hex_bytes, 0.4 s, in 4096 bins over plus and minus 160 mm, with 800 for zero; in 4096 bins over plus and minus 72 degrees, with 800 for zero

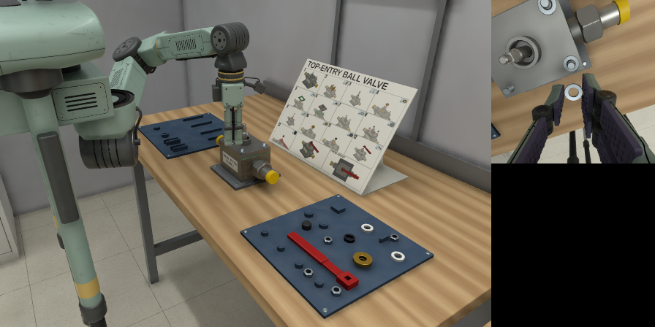R -35 397 929, 1 100 0, 17 -1 -99, 20. Base. Camera 534, 0 46 89, 100 0 0

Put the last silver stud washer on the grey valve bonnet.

79D45F813800800800D62800800800
